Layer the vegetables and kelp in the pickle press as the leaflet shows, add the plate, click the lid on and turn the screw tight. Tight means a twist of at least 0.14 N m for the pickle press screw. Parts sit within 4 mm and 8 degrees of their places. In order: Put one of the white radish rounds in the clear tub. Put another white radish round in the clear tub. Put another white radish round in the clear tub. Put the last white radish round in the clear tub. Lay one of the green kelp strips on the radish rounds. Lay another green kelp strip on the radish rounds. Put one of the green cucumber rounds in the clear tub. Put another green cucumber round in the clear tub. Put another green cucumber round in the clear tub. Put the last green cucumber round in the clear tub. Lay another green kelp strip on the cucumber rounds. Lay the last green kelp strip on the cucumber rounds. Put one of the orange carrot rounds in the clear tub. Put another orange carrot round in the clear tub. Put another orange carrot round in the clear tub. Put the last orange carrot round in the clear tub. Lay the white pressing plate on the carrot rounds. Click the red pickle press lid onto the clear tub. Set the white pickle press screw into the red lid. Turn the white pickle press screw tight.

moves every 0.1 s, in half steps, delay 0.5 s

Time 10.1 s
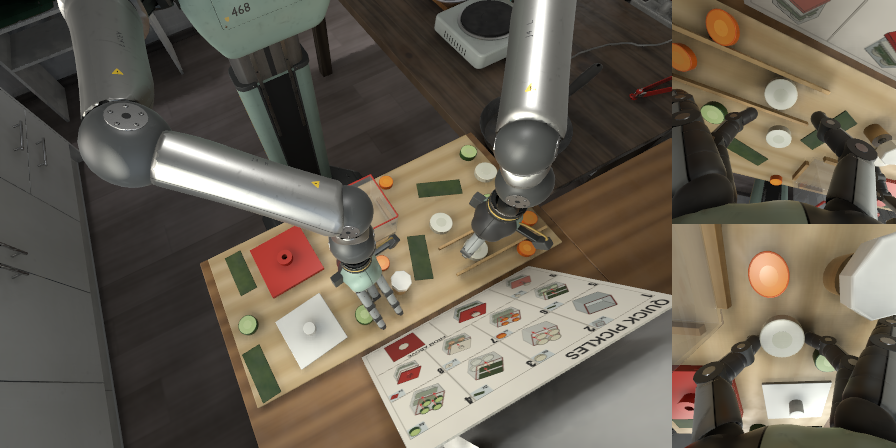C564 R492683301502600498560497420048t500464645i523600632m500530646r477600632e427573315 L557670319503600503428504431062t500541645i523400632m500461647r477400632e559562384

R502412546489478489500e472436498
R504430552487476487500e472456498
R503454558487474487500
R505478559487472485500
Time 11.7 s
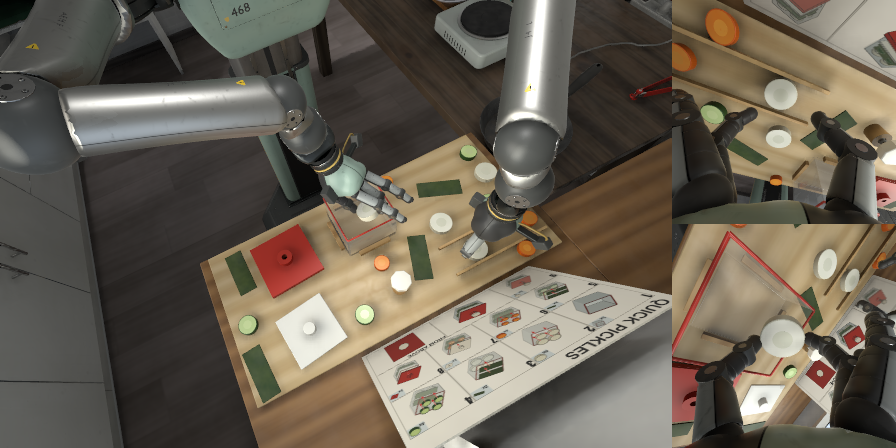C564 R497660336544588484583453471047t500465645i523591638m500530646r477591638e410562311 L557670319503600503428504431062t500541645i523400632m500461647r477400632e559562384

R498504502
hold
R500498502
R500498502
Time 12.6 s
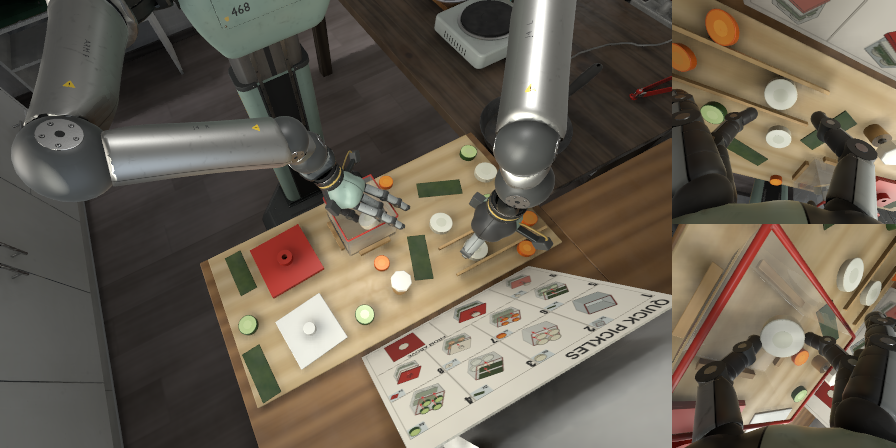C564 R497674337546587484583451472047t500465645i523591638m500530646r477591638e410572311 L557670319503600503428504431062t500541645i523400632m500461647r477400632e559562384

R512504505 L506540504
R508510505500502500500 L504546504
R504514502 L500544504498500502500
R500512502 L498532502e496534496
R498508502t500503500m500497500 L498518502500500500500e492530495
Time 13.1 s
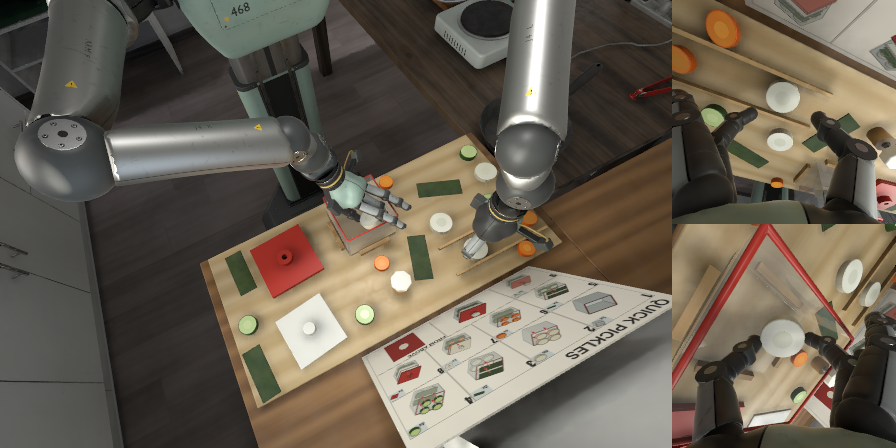C564 R499674337546588484583452472047t500465645i523591638m500530646r477591638e412573311 L559673319503600503428504431062t500541645i523400632m500461647r477400632e559564383

Rt500501500m500499500 L498508502
Rt500499500m500501500
hold
Rt500499500m500501500
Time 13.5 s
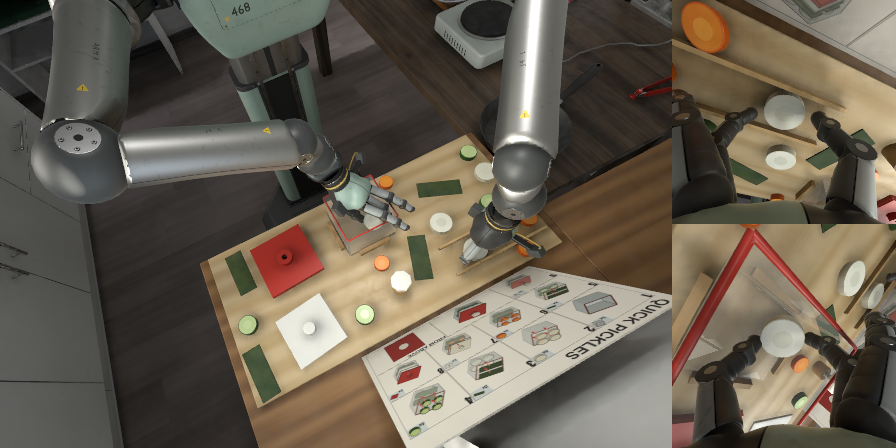C564 R500677337545588484583452471047t500465645i523591638m500530646r477591638e414575311 L559683320502600502428503431062t500541645i523400632m500461647r477400632e559571383

Rt500498500
Ri500502499m500502500r500502499
Rt500499500i500507495r500507495
Ri500509494m500502500r500509494
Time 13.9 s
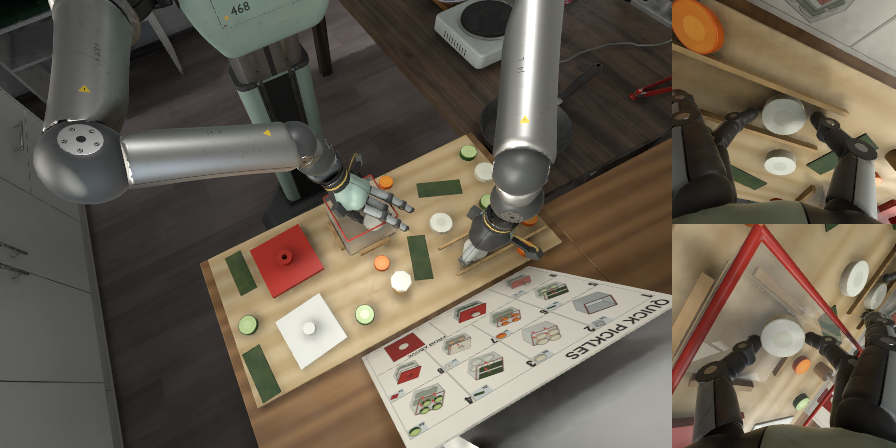C564 R500678337546588484583452471049t500464645i523591638m500532647r477591638e414575311 L559684319502600502428503431062t500541645i523400632m500461647r477400632e559573383

Rt500501500i500508494r500508494
Ri500506495r500506495
Rm500501500
hold
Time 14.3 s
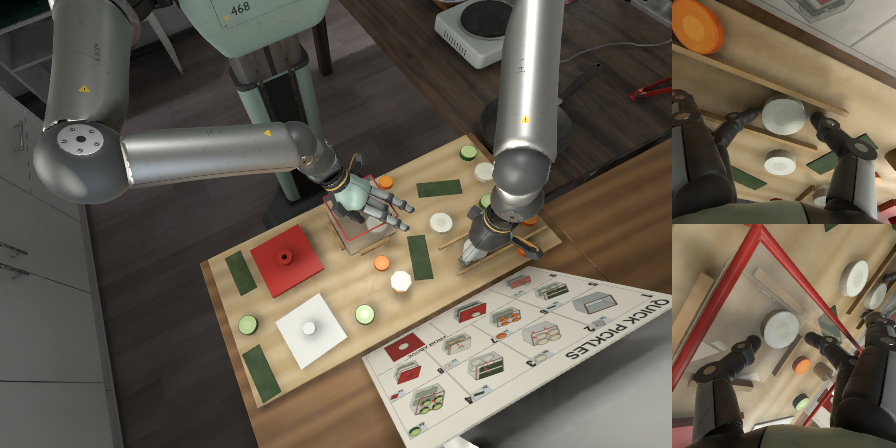C564 R500678337546588484583452471052t500463645i523593637m500533646r477593637e414575311 L559684319502600502428503431061t500541645i523400632m500461647r477400632e559573383

Ri500502498r500502498
Ri500503497r500503497
hold
R500498502500502500500t500502500i500502498m500499500r500502498
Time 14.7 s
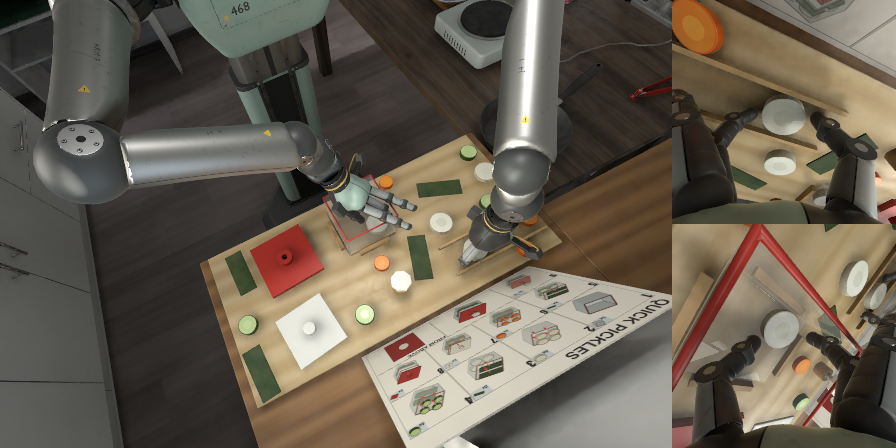C564 R500678337546588484583452471052t500464645i523601631m500534646r477601631e413575311 L559684319502600502428503431061t500541645i523400632m500461647r477400632e559573383

R500492504502506502500t500505500m500495500
R500486506502512504500t500505500
R500488506502514504500t500505500m500495500 Lt500501500
R501494506502514504500t500506500i500503497m500495500r500503497
R502498504502516504500t500502500m500499500
R500498504501516506500t500504499i500501499m500495499r500501499
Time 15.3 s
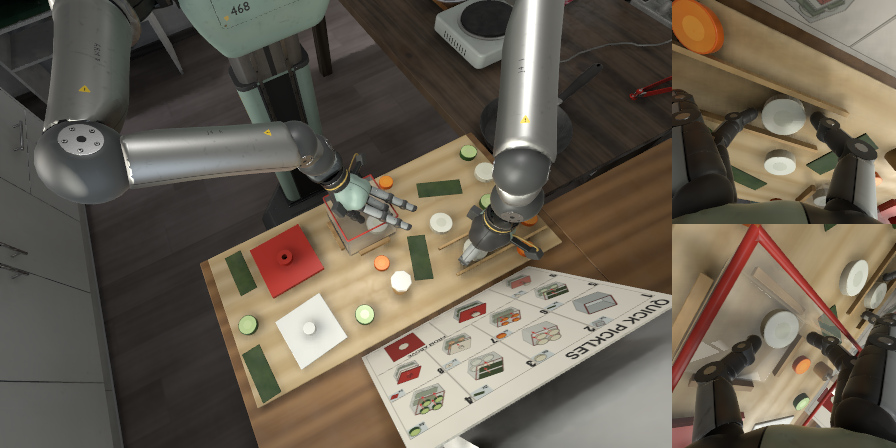C564 R500677337545588484582452469050t500465645i523600632m500533646r477600632e414575312 L559684319502600502428503431061t500540645i523400632m500461647r477400632e559573383

R500498506501514506500t500502500i500503497m500498500r500503497
R499498508502514504500t500503499i500503497m500496499r500503497e526496506
R500504506502514504500t500501500i500504496m500500501r500504496
R500510504501514506500
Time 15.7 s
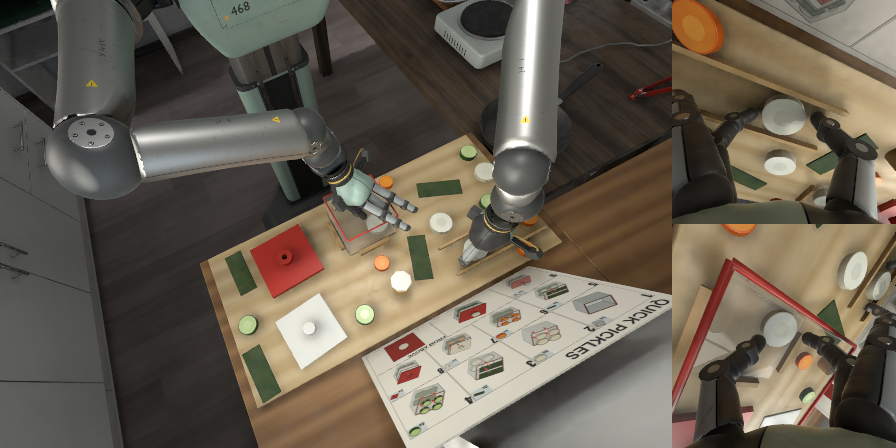C564 R500676338540589480580455459039t500471645i523599632m500528646r477599632e419575313 L559684319502600502428503431062t500541645i523400632m500461647r477400632e559573383

R500508502502510504500
R502502500r500504496
R504498498i500504496
R502498498
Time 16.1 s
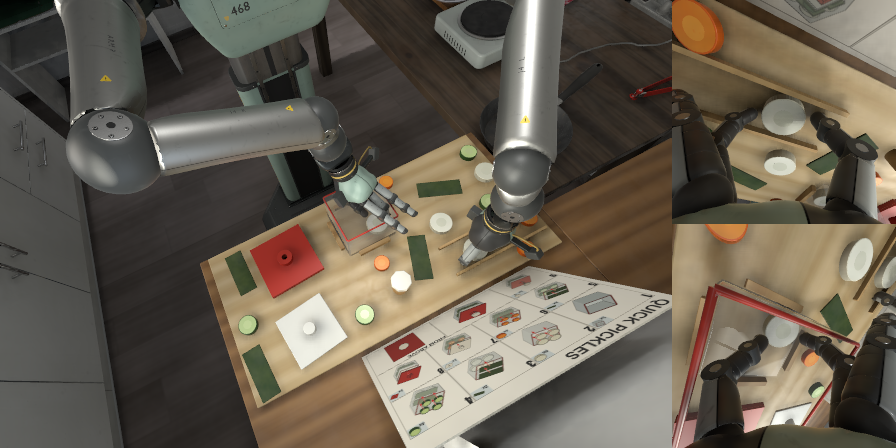C564 R500676339535591478576459450034t500473645i523598633m500525646r477598633e425574314 L559684319502600502428503431062t500541645i523400632m500461647r477400632e559573383

hold
R500498500r500504496
Ri500504496
Rr500506494
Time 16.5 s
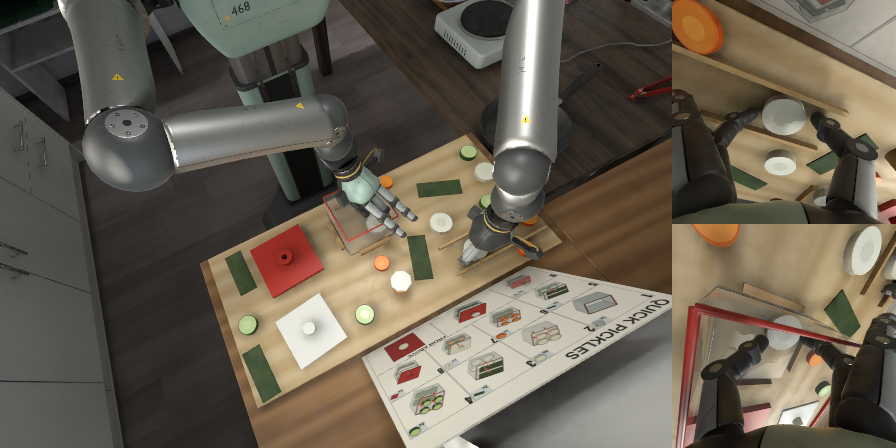C564 R501677339532592477575461446035t500473645i523598633m500526647r477598633e427575315 L559684319502600502428503431062t500541645i523400632m500461647r477400632e559573383

hold
R496492502
R494488501i500504496r500504496
R492494501
R492506501
R496508500
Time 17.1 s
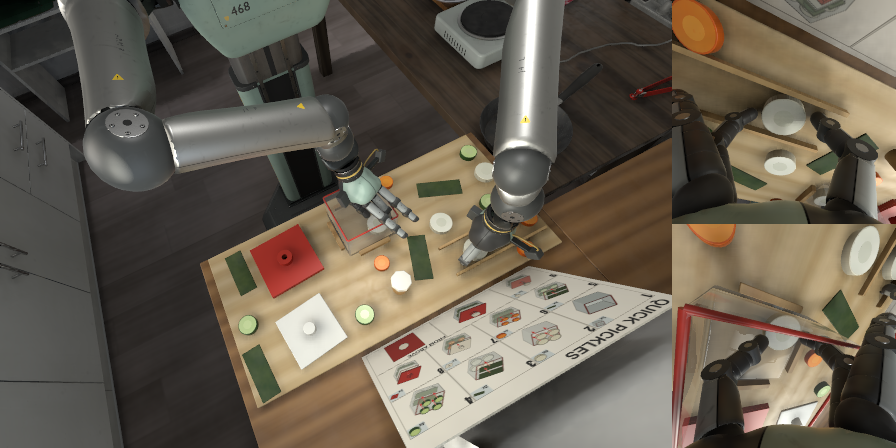C564 R501677339532592477575461446035t500473645i523598633m500526647r477598633e427575315 L559684319502600502428503431062t500541645i523400632m500461647r477400632e559573383

R502502498
R504498498i500504496r500504496
R504498498
hold
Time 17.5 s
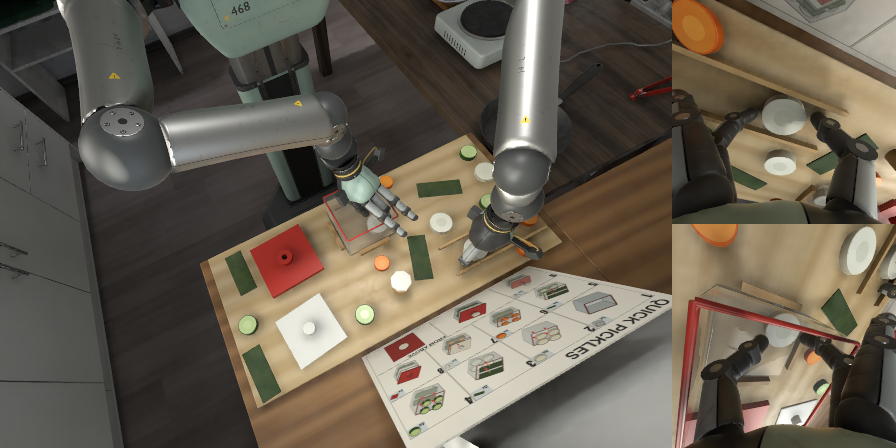C564 R500676339532592477575461446035t500473645i523598634m500526647r477599633e426575315 L559684319502600502428503431062t500541645i523400632m500461647r477400632e559573383

hold
Rr500504496
Ri500504497
hold
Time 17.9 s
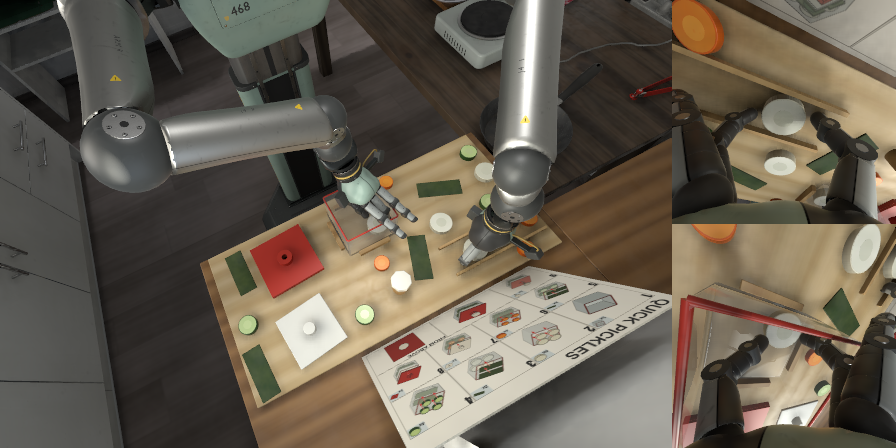C564 R501677338532592477575461446035t500473645i523597634m500526647r477598633e426575315 L559684319502600502428503431062t500541645i523400632m500461647r477400632e559573383

hold
Ri500504496r500506494
Lt500500501
Ri500504497r500504496
Ri500502498r500504496 Lt500499501i500497497m500501500r500497497
R498488500i500504496 L498500504t500496500m500505500
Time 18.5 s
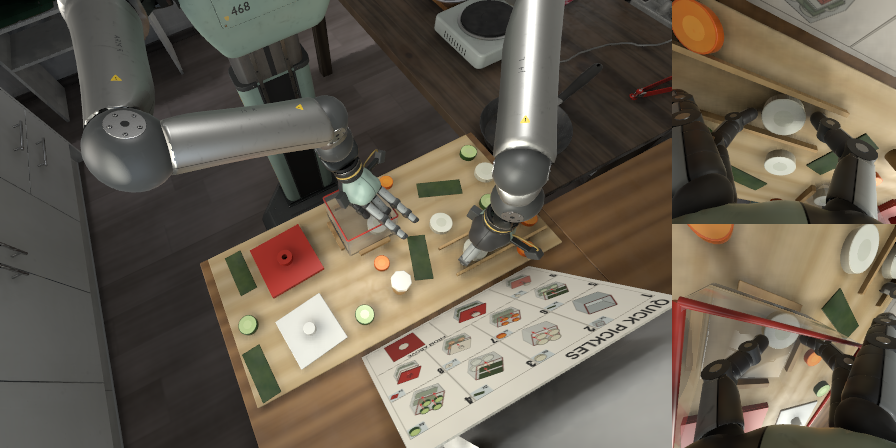C564 R501677338532592477575461446035t500473645i523599633m500526647r477598633e426575315 L559684319502600502428503431062t500541645i523400632m500461647r477400632e559573383

R498472500i500502498r500504496 L498498504t500492500m500508500
R496444500e494460496 Lt500489500i500497497m500511500r500497497
R492418499502498502500e490440495 Lt500497499m500503499
R479406490504498504500e472432494 Lt500495499i500499499m500506499r500499499
R459410481505496508500r500504496e449436490 L500498504i500501501m500506499r500501501
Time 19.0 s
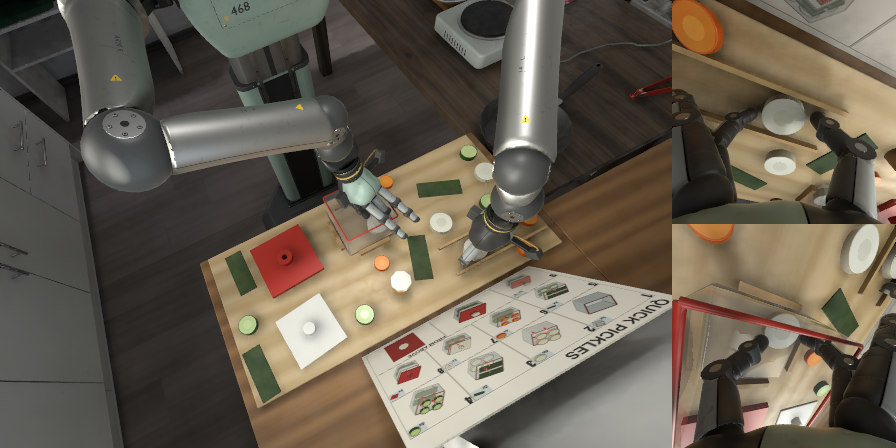C564 R501676338532592477575461446035t500473645i523601630m500526647r477598633e426575315 L559683319502600502428503431060t500540645i523400632m500462647r477400632e559573383

R438424469507492511500e427446488 L496486504t500495499i500501501r500501501
R421444459509490515500e413458489 L490470503500500498500i500501501r500501501
R409468454511490517500e406478490 L475446510504496494500
R406484452511490517500r500506494e410488495 L456424518507490493500i500501501r500501501
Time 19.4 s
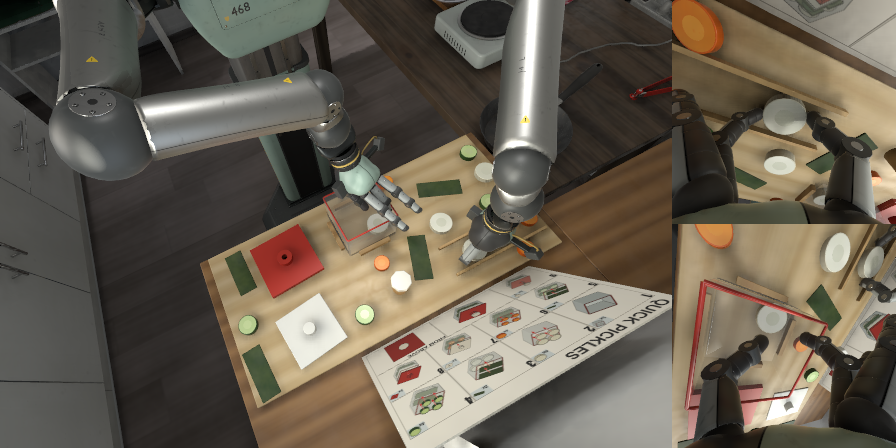C564 R499661337531593479576462446035t500473645i523603629m500526647r477598633e423563314 L559683319502600502428503431049t500535645i523401632m500468647r477401632e559573383

R406496452510490519500e422490499 L440414523509486491500m500506499
R407498454508490519500 L433420529513486489500
R408498452508490519500r500504496 L423428532515484489500e452438472
R410498452508490519500 L415438535515482489500e437428467
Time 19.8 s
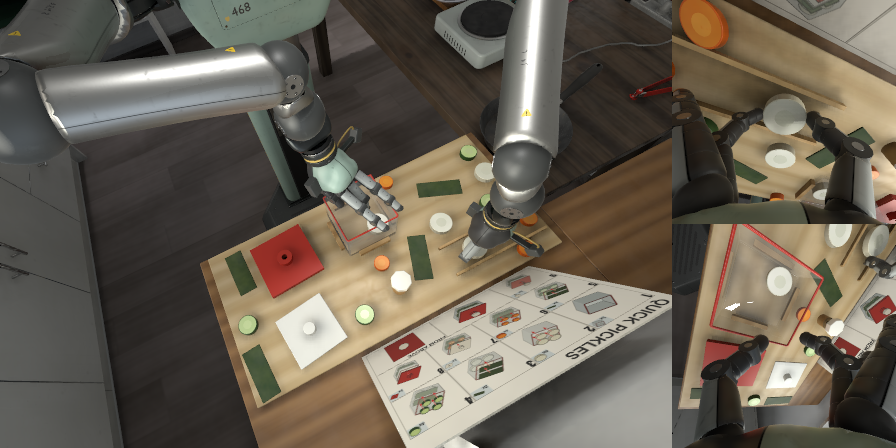C564 R484648329523596486582473450035t500473645i523603629m500526647r477598633e404554311 L557678321504600504429505430047t500534645i523403634m500469647r477403634e560568383

R419500459509490517500e461482509 L411458537517480487500e425446462
R434500468507492515500e477476510 L404478540519478488500e417468457
R459502481e490486505 L402492540521478490500e411482458
R483506493500498504500r500504496 L404498540521478490500e413492463
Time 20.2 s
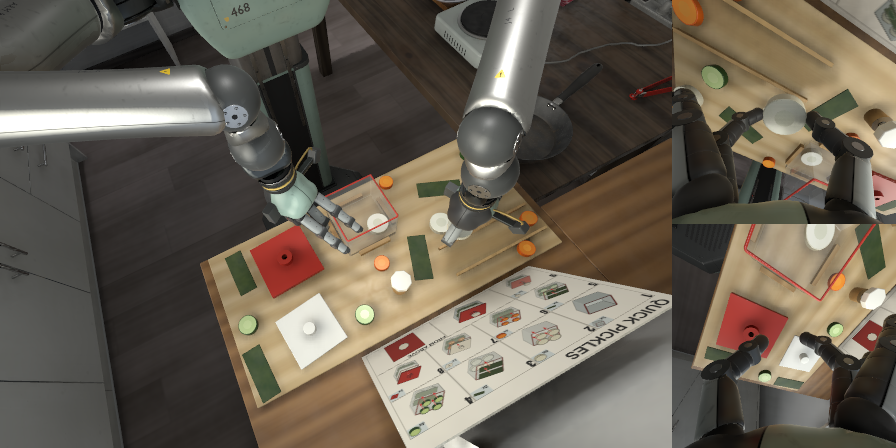C564 R463648319511599495589488455035t500473645i523603629m500526647r477599632e387552312 L543661326510599512438515423047t500534645i523403634m500469647r477403634e555556381

R496504500 L404500540521478490500e409500464
R500502502500500502500 L406502540521478492500e414510469
L419516535517480493500e432526474
Rr500504496 L433538531514484495500e444550475
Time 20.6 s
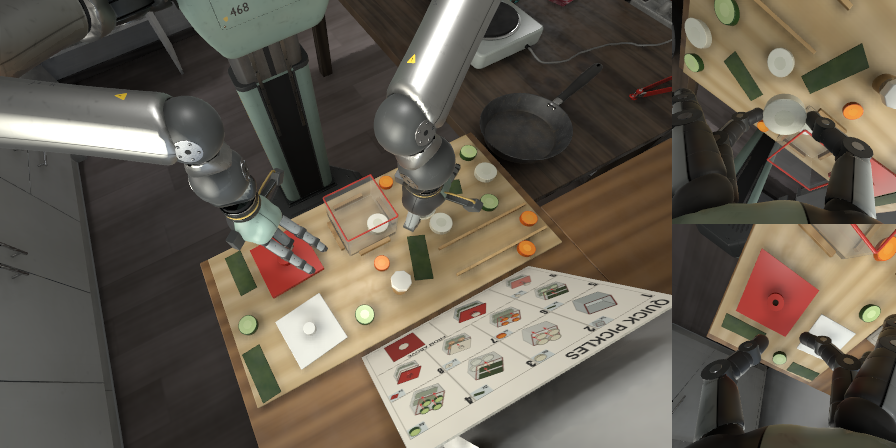C564 R448648311501600500592499460035t500473645i523603629m500526647r477598633e380549314 L522655334515595526453530417047t500534645i523403634m500469647r477403634e539547373

L460560519508492497500
L483576511504496500500
L498566506
Rr500504496 L500542504
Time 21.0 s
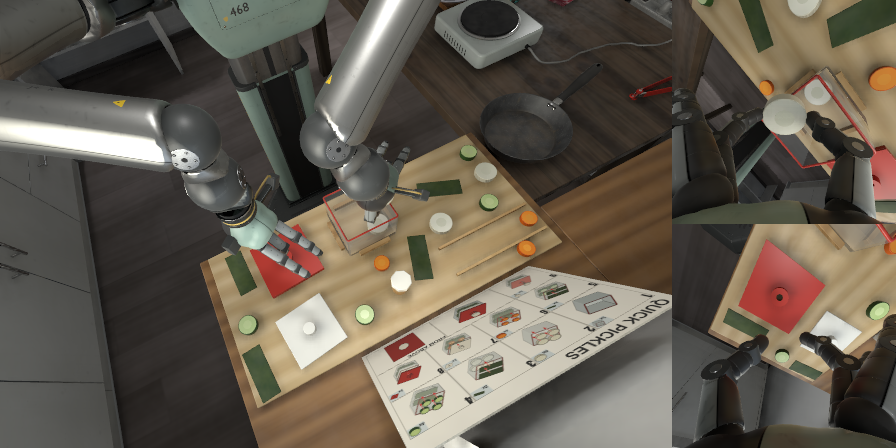C564 R447649311500600500592500460035t500473645i523603629m500526647r477598633e380549314 L502656342516590542469545416047t500534645i523403634m500469647r477403634e522549367

L502520502
L500508504
hold
Rr500504496
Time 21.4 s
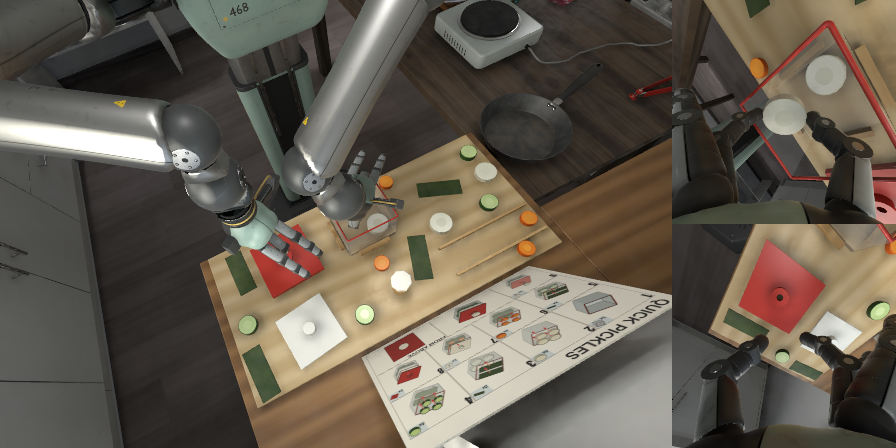C564 R447649311500600500592500460035t500473645i523603629m500526647r477598633e381549314 L496671345515587547473549417047t500534645i523403634m500469647r477403634e516561364

L502498502
hold
hold
Rr500504496
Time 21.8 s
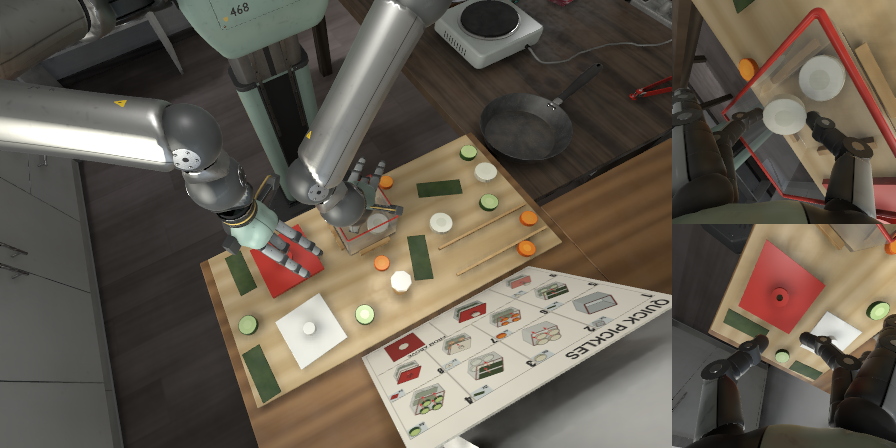C564 R447649311500600500592500460035t500473645i523603629m500526647r477598633e380549314 L496674345515587546473549417047t500534645i523403634m500469647r477403634e515563363

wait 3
R504498504r500504497 L504498504
hold
hold
Rr500504496
hold
Rr500504497 L500494504
Rr500502498 L500482504
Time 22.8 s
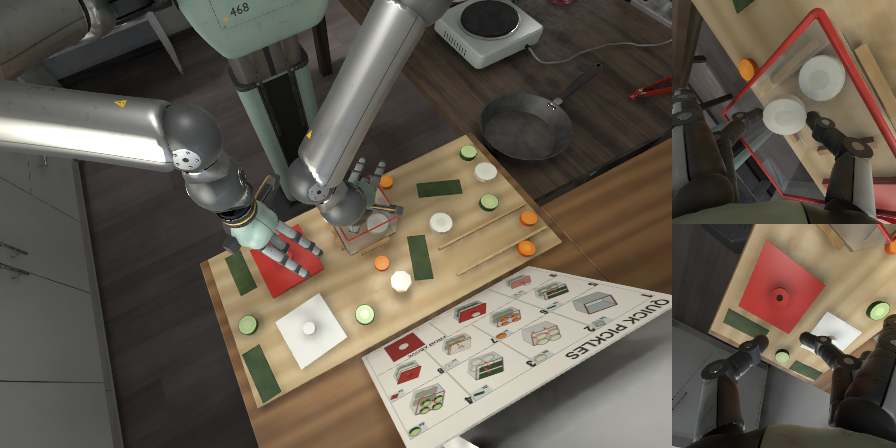C564 R448649311500600500592500460035t500473645i523603629m500526647r477598633e381549314 L497673345515587546473548417047t500534645i523403634m500469647r477403634e516563363

Rr500504496 L502462502
Rr500502498 L504434504
L511416507e505428512
L529410512e512418519
L550416520e532430525
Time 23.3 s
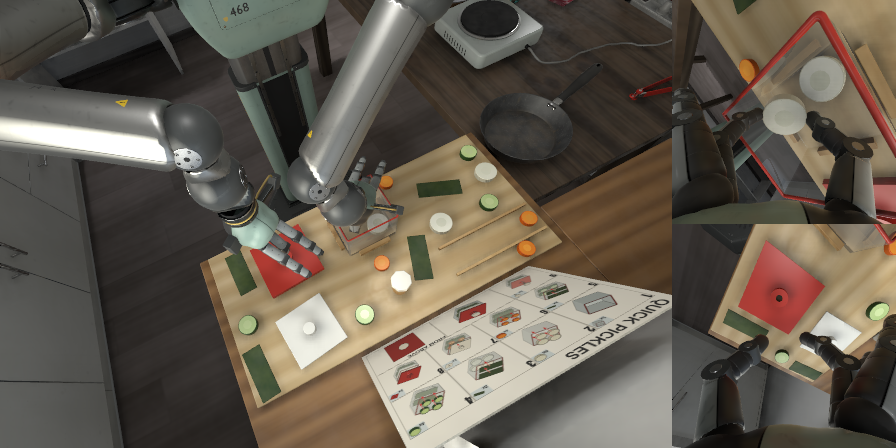C564 R448649311500600500592500460035t500473645i523603629m500526647r477600631e381549314 L496673345515587546473548417047t500534645i523403634m500469647r477403634e516562364

L570434526e548442530
L586456531e549450532
L594478534
L594492534
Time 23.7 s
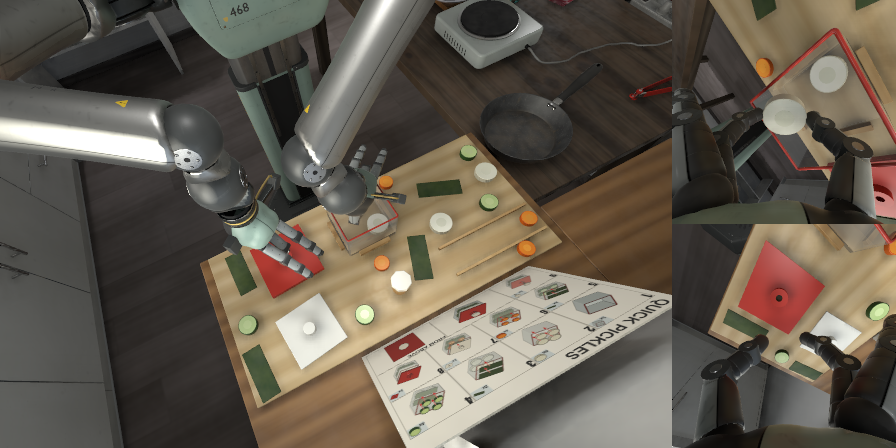C564 R448649311500600500592500460035t500473645i523603629m500526647r477603629e381549314 L498658345515588546473548417047t500534645i523403634m500469647r477403634e519547367

L594498534
L595498534
L595500534
L594500534
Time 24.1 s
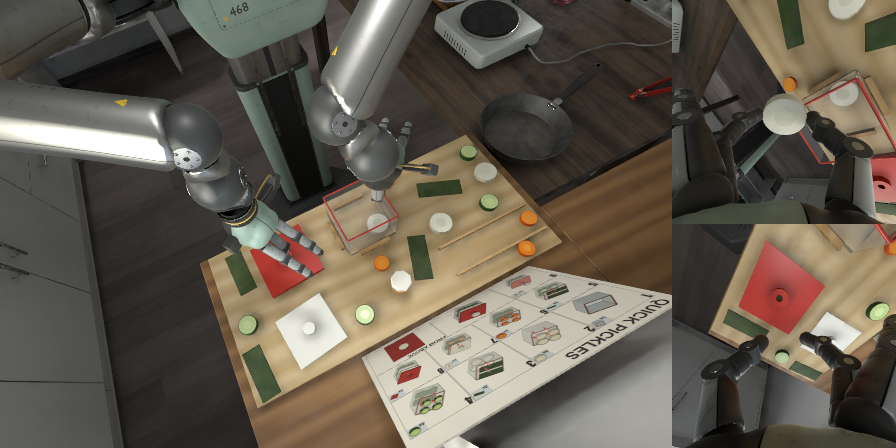C564 R448649311500600500592500460035t500473645i523603629m500526647r477603629e381549314 L514646350514588546473548417047t500534645i523403634m500469647r477403634e532536374

L594498534
L586498531
L570500526
L551500518
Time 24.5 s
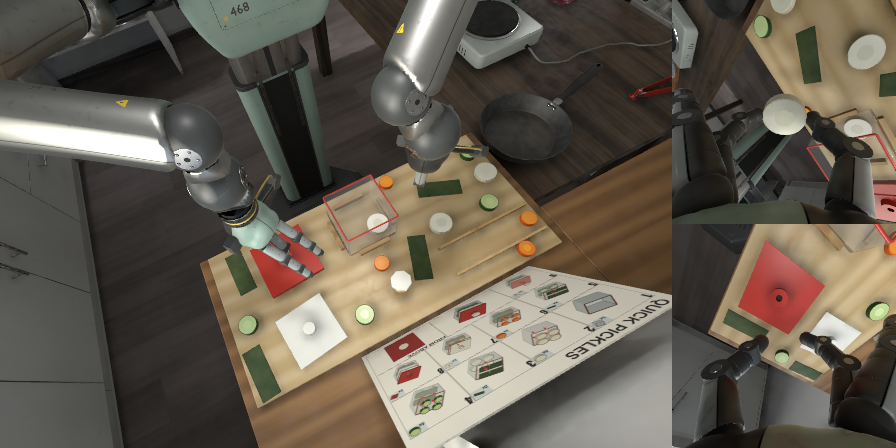C564 R448649311500600500592500460035t500473645i523603629m500526647r477603629e381549314 L535645357514587546473549417047t500534645i523403634m500469647r477403634e544534382

L527502510
L510506505e508512501
hold
hold
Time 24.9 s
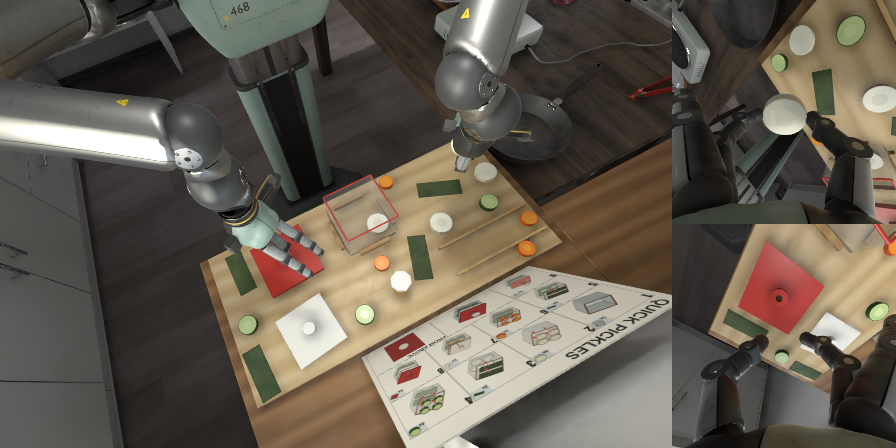C564 R448649311500600500592500460035t500473645i523603629m500526647r477603629e381549314 L555645364514587547473549417047t500534645i523403634m500469647r477403634e553533389

hold
hold
hold
hold
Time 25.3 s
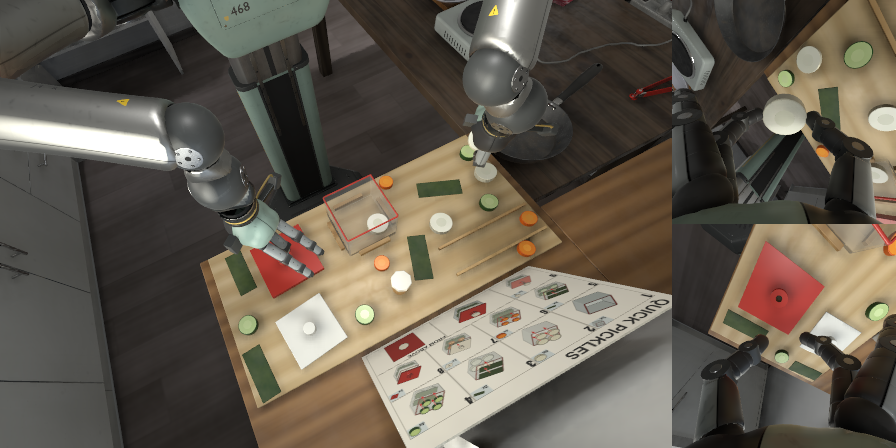C564 R448649311500600500592500460035t500473645i523603629m500526647r477603629e381549314 L560646366515587546473549417047t500534645i523403634m500469647r477403634e555534390

L498500502
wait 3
Rt500505502i500492507m500498501r500492507
Rt500526502i500468521m500493505r500468521
Rt500546497i500438527m500489508r500438527
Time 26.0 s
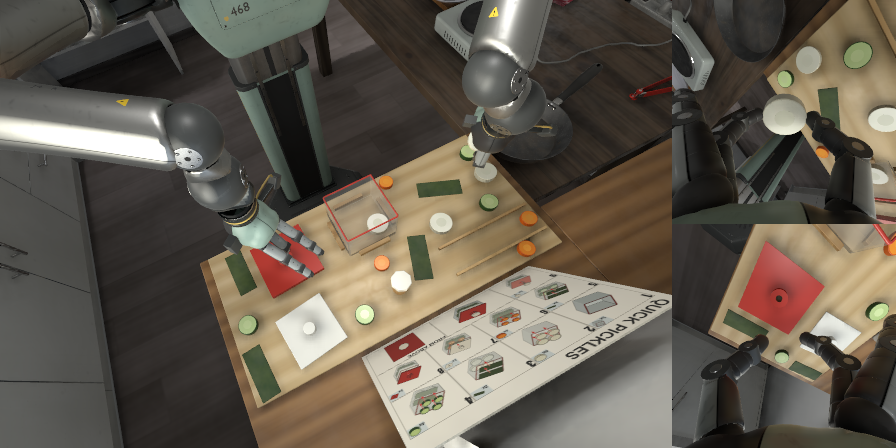C564 R448649311500600500592500460035t500473645i523603629m500526647r477603629e381549314 L560647366515587547473549417047t500534645i523403634m500469647r477403634e555534390

Rt500561484i500419520m500490507r500419520
Rt500547483i500438509m500488503r500438509
Rt500529485i500464501m500491500r500464501
Rt500522485m500485499
Rt500518486i500492499m500485499r500492499
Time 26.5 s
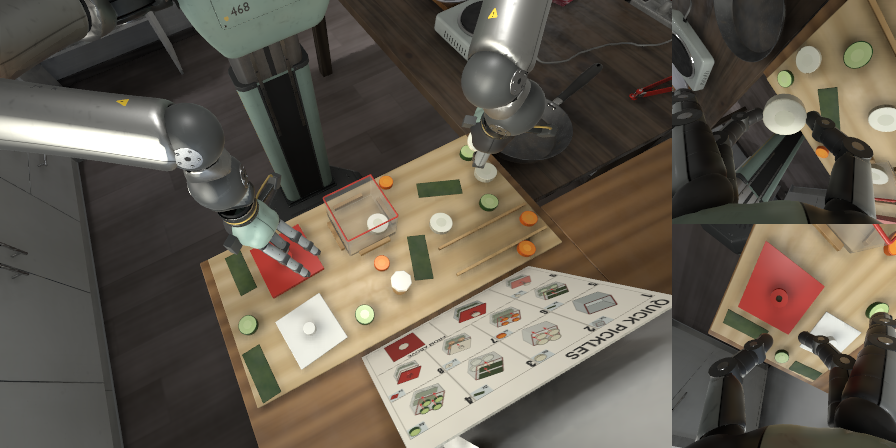C564 R448649311500600500592500460014t500490648i523577647m500522652r477577647e381549314 L560647366515587547473549417047t500534645i523403634m500469647r477403634e555534390

Ri500493499r500493499
R509498509500492496500m500484499
R525498516501484492500t500516486m500484499
R548498530501468488500t500515486
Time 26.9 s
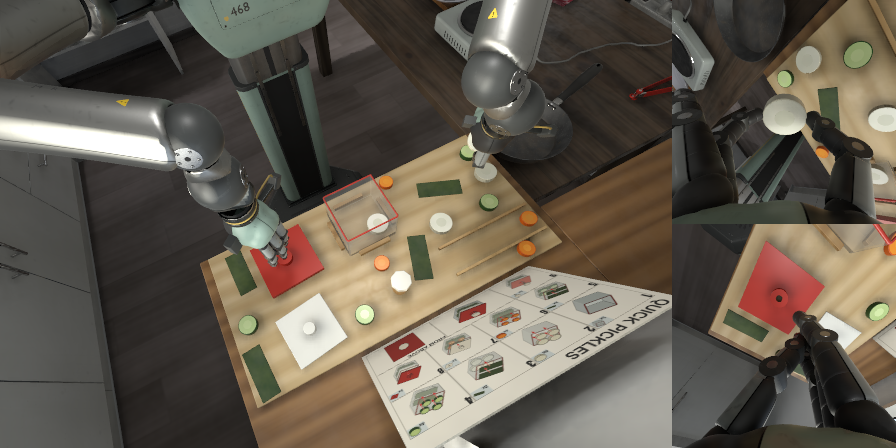C564 R448649311500600500592500460000t500520643i523517657m500531657r477517657e381549314 L560647366515587547473549417047t500534645i523403634m500469647r477403634e555534390

R571498544503450482500t500515485m500485500
R586498551506440476500t500515485e531510493
R590500554508436475500t500515485e539510493
R592512552512434477500t500512487m500486500e551520490
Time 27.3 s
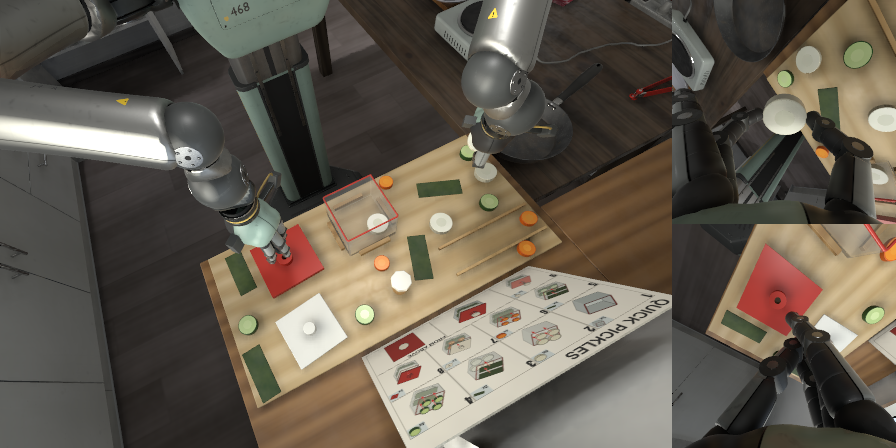C564 R451649312503600500594497466000t500522642i523510656m500533658r477510656e381549314 L560647366515587547473549417047t500534645i523403634m500469647r477403634e555534390

R590526550514436477500m500487500e565532491
R584546547516442481500m500488500e575544492
R577564545515446483500t500513488e585550497
R567576540515452485500m500491500
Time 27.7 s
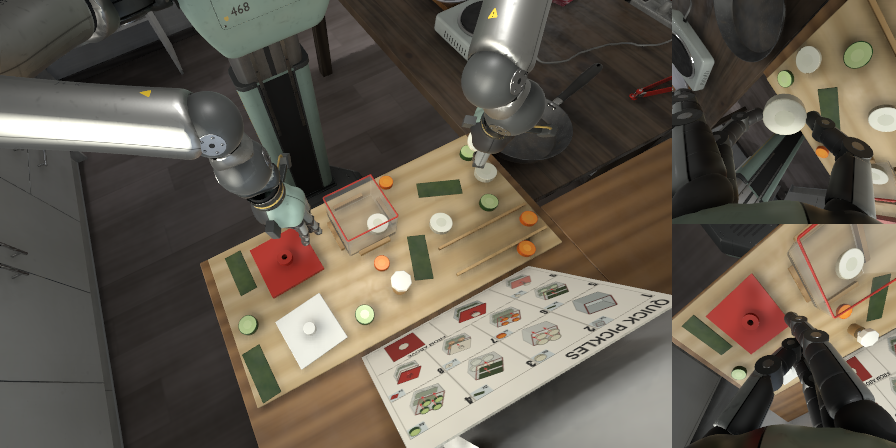C564 R468649323516598509598483507000t500522641i523510656m500534658r477510656e388551312 L560647366515587547473549417047t500534645i523403634m500469647r477403634e555534390

R555576533513458489500t500513489m500490500
R538562523509472493500t500513489m500491500
R517542511504488496500
R504520504500496498500t500512490m500492499
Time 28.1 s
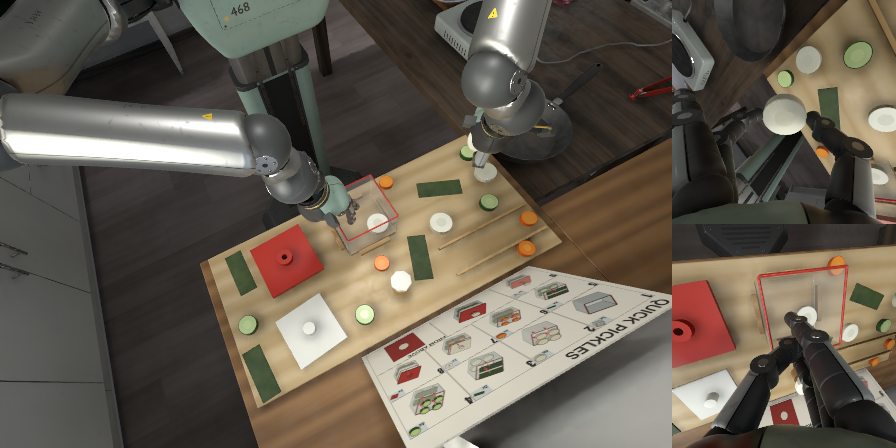C564 R487659333521593529582467546000t500519641i523510656m500532658r477510656e404559311 L560647366515587547473549417047t500534645i523403634m500469647r477403634e555534390

R498508502
Rt500511489
Rt500512489m500490499
Rt500509491
